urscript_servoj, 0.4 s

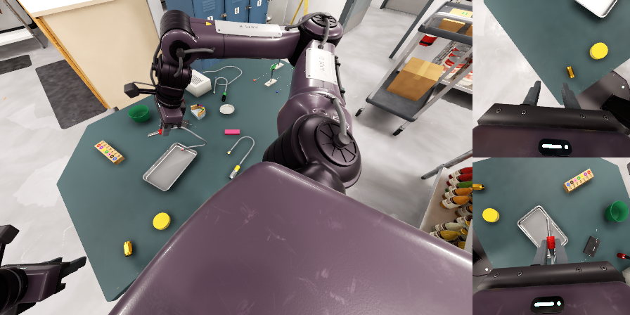R joints 110 76 -101 119 -70 3 76, 485 -274 205, 35 22 -91, 82 -55 18, 15. L joints 89 54 -89 126 -72 -11 103, 435 119 145, 27 -23 -93, -83 -55 -10, 42. Torso joints 612. Base. Camera 91 -62 611, 29 -48 -83, -86 -51 0
servoj([1.9159, 1.3277, -1.7701, 2.0776, -1.2275, 0.0496, 1.3301]) # right
rq_move(221) # right
servoj([1.5574, 0.9390, -1.5560, 2.2015, -1.2636, -0.1951, 1.7977]) # left
rq_move(158) # left
set_torso([0.612])
set_base([0.000, 0.000, 0.0000])

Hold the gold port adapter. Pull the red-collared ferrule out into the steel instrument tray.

servoj([1.6956, 1.2294, -1.8527, 1.9528, -1.0086, -0.0159, 1.3759]) # right
rq_move(255) # right
servoj([1.5583, 0.9397, -1.5554, 2.2026, -1.2643, -0.1941, 1.7984]) # left
rq_move(157) # left
set_base([0.000, 0.000, -0.0001])
